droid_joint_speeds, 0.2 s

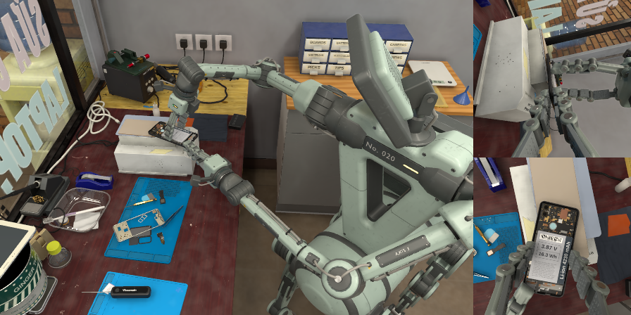R joints -53 64 76 121 -113 109 69, 311 -598 161, 12 -31 -94, -94 -35 0, 57. L joints 50 -22 -89 71 53 -3 87, 316 -521 138, -4 -100 0, 0 0 100, 6. Torso joints 254. Camera 790 231 910, -49 -55 -68, -75 66 0

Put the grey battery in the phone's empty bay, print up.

[0.00, 0.00, 0.00, 0.00, 0.00, 0.00, 0.00, 0.38, 0.00, 0.00, 0.00, 0.00, 0.00, 0.00, 0.00, 1.00, 0.000]
